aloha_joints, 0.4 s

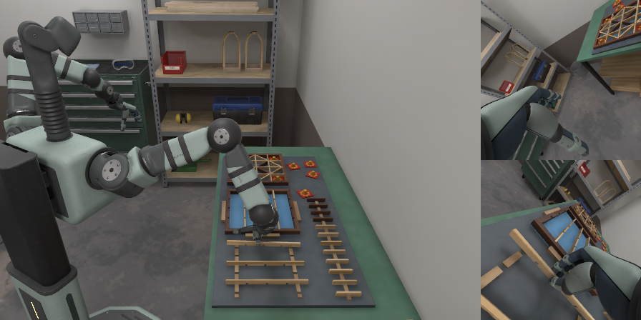R joints 134 46 -58 99 -61 -16 -77, 321 -505 46, 0 0 -100, 87 50 0, 1, tips 12 30 104, 21 44 105, 5 44 106, -8 34 50. L joints 161 24 27 124 35 -4 -6, 482 183 254, 0 0 -100, -100 0 0, 81, tips 13 10 103, 18 -89 104, 3 -89 105, -11 -90 102. Torso joints 710. Base. Camera -469 -877 834, 76 43 -48, 49 -87 1
[2.810, 0.413, 0.471, 2.159, 0.617, -0.072, -0.105, 1.00, 0.013, 0.010, 0.103, 0.018, -0.089, 0.104, 0.003, -0.089, 0.105, -0.011, -0.090, 0.102, 2.338, 0.810, -1.018, 1.732, -1.057, -0.271, -1.343, 0.02, 0.012, 0.030, 0.104, 0.021, 0.044, 0.105, 0.005, 0.044, 0.106, -0.008, 0.034, 0.050, 0.710, 0.000, 0.000, 0.000]

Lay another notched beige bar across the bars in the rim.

[2.808, 0.413, 0.471, 2.156, 0.616, -0.072, -0.106, 1.00, 0.013, 0.010, 0.103, 0.018, -0.089, 0.104, 0.003, -0.089, 0.105, -0.011, -0.090, 0.102, 2.361, 0.667, -0.936, 1.778, -1.007, -0.236, -1.230, 0.00, 0.014, 0.043, 0.100, 0.018, 0.037, 0.102, 0.004, 0.037, 0.102, -0.008, 0.034, 0.048, 0.710, 0.000, 0.000, 0.000]
